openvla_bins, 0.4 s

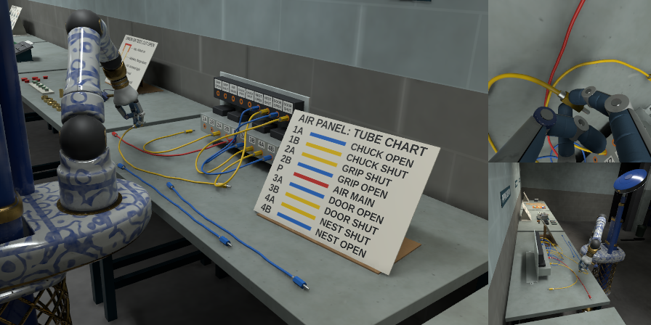R -390 -141 1783, 24 83 50, 79 -46 40, 17, tips 0 28 101, 9 2 143, -12 1 144. Base. Camera 609, 2 -93 -36

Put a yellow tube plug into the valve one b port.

193 125 128 128 151 136 28 128 128 128 128 128 128 128 128 128 128 128 128
